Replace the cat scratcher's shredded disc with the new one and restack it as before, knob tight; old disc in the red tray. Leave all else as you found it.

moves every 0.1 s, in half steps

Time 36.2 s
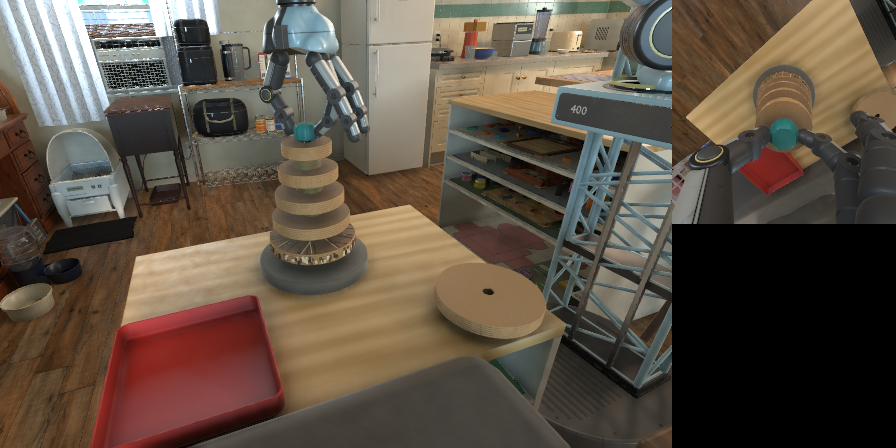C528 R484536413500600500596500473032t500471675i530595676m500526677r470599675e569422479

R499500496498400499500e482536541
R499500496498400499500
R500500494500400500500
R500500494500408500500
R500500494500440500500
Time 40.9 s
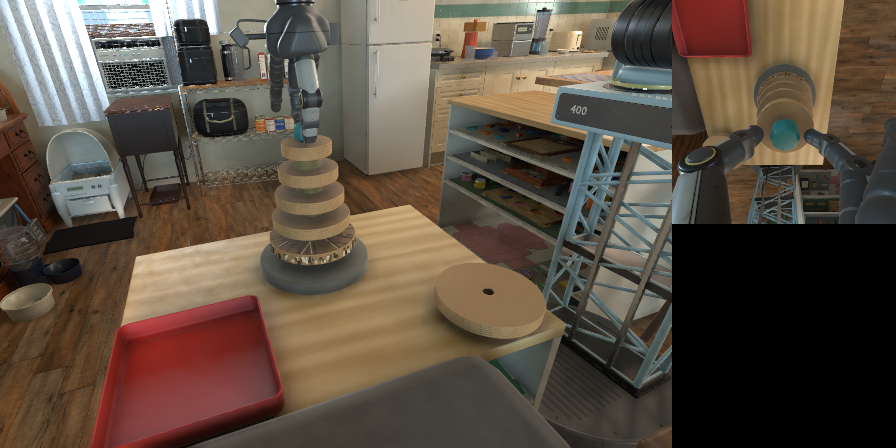C528 R484536413500600500472500596054t500460676i530625657m500538678r470625657e581407435

hold
Rt500501500m500498500
R499502502t500505500m500494500
R498502506t500508500m500491499
Rt500511500m500489500
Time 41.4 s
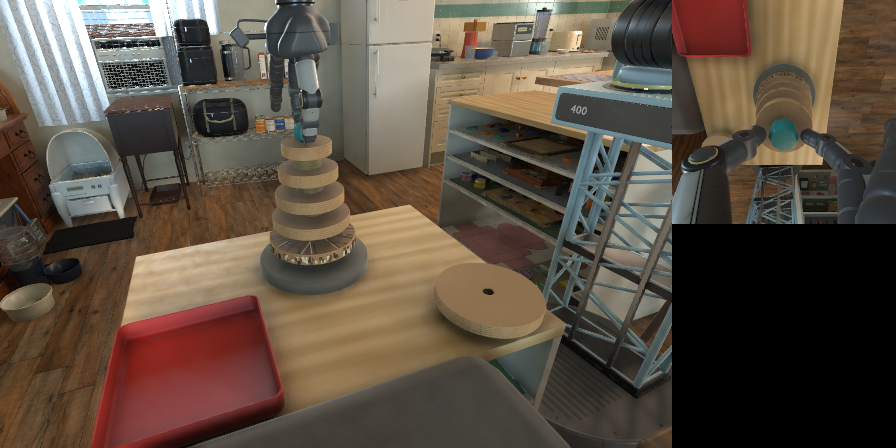C528 R484536413500600500471500596043t500465676i530625657m500531678r470625657e581407435

Rt500510500m500495500
Rt500499500m500495500
Rt500504499i500499501m500492498r500499501
Rt500515495i500494505m500476491r500494505
R500500500500494500500t500526490i500493506m500464483r500493506
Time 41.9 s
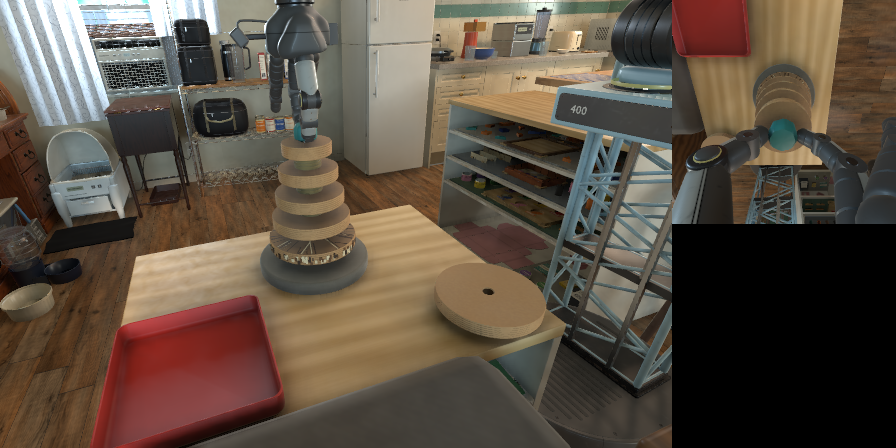C528 R484536414500600500471500596034t500469676i530622659m500526678r470622659e581407435

R500500500500462500500t500528489i500492506m500462481r500492506
R500498500500426500500t500528489i500492506m500461481r500492506
R499498502500406500500i500492506r500492506
R501498502500402500500i500492505r500492505
R501498502498402499500i500492505r500492505
